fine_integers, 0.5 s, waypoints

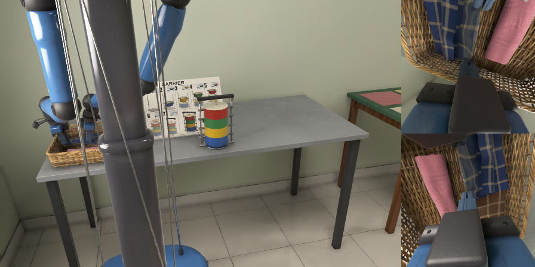R 407 222 59, 30 24 -92, 95 -3 30, 2. L 411 338 59, 31 -6 -95, -95 2 -31, 5. Base. Camera -1097 -84 715, 90 -15 -42, -18 -98 -4
40695,22226,5917,21351,21615,6067,208,41133,33754,5936,-20385,21080,-3817,462,0,0,0

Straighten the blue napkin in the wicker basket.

48945,22244,21117,21913,21795,4701,0,49307,33557,21082,-20932,21549,-2979,636,0,-8,0
